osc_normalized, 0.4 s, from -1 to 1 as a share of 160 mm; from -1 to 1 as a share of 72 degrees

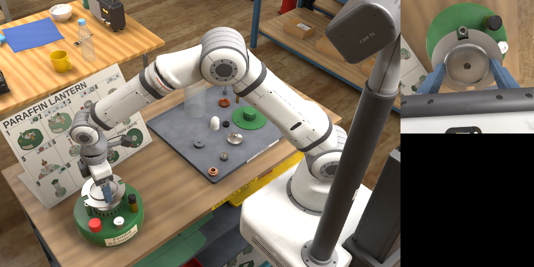R 425 467 159, -1 0 -100, -99 17 0, 78. Base. Camera -321 721 1074, 56 -45 -69, -63 -78 0

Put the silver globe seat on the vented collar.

[-0.001, -0.003, -0.053, 0.000, 0.000, 0.000, -0.33, 0.000, 0.000, 0.000]
